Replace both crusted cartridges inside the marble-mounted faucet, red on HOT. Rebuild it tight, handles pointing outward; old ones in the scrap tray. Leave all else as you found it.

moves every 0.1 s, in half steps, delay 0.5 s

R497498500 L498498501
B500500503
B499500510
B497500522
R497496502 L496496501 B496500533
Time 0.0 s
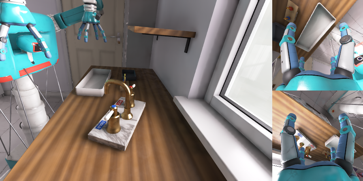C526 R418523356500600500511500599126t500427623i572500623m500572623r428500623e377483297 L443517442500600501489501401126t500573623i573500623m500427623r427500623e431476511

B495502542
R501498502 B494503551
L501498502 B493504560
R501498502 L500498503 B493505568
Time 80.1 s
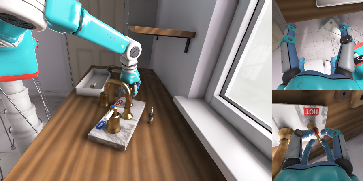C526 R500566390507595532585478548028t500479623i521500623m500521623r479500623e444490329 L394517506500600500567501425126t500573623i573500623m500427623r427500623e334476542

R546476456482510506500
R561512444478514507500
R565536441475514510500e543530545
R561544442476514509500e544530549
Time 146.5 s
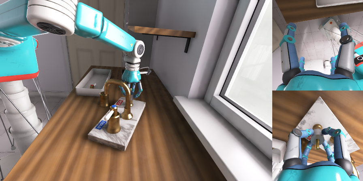C526 R501571391500600500475500403035t500476622i524500622m500524623r476500622e453493340 L395517506500600500567501425126t500573623i573500623m500427623r427500623e334476542

R499498496498390501500t500498500
R502496499500390500500
R500498500500390500500t500499501r499500501
R497498500500390500500
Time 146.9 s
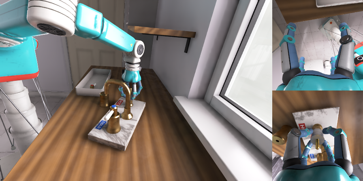C526 R501571391500600500547500412039t500474622i526500623m500526623r474500623e453493341 L395517506500600500567501425126t500573623i573500623m500427623r427500623e334476542

R497498500498390501500
R499496498497390500500
R500496500500392500500t500505500i497500501m500496500r505500500e501498502
R499498498500406500500t500512500i489500501m500489500r512500500
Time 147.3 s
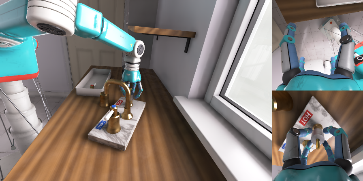C526 R501571391500600500597500476043t500472622i528500623m500528623r472500623e453493340 L394517506500600500567501425126t500573623i573500623m500427623r427500623e334476542

R499498498500424500500t500509499i491500500m500491500r509500499
R497498500500456500500t500508497i488500496m500488496r512500495
Rt500517490i476500486m500475486r525500485
R500498500500498500500t500520488i473500483m500471482r529500482
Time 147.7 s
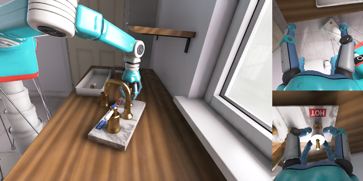C526 R501571391500600500583500556044t500471623i528500623m500528623r471500623e453494340 L394517506500600500567501425126t500573623i573500623m500427623r427500623e334476542

R499498498500506500500
R499496498500536500500m500473484
R500496500500570500500
R500496500500592500500
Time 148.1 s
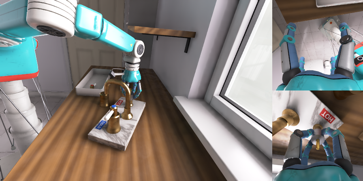C526 R500571391500600500541500591031t500478624i522500624m500523624r478500624e453494340 L394517506500600500567501425126t500573623i573500623m500427623r427500623e334476542

R499496498502604499500
R499496498502610499500e500492503
R499496498500612500500
R500496500500610500500
